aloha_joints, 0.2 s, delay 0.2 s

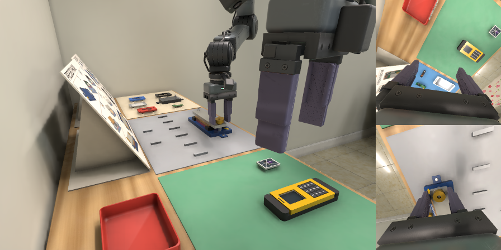R joints -12 8 -30 97 -7 -82 141, 295 -91 53, 0 0 -100, 97 -24 0, 44. L joints 21 1 13 83 -5 -101 93, 549 327 216, 5 -3 -100, -98 -18 -4, 94. Torso joints 636. Base. Camera 776 464 311, -50 -79 -35, -83 55 -5
[0.362, 0.020, 0.224, 1.450, -0.088, -1.771, 1.615, 1.00, -0.215, 0.144, -0.520, 1.697, -0.118, -1.436, 2.469, 0.47, 0.636, 0.000, 0.000, 0.000]

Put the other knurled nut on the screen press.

[0.362, 0.021, 0.224, 1.451, -0.088, -1.771, 1.615, 1.00, -0.260, 0.147, -0.467, 1.792, -0.209, -1.496, 2.339, 0.47, 0.636, 0.000, 0.000, 0.000]
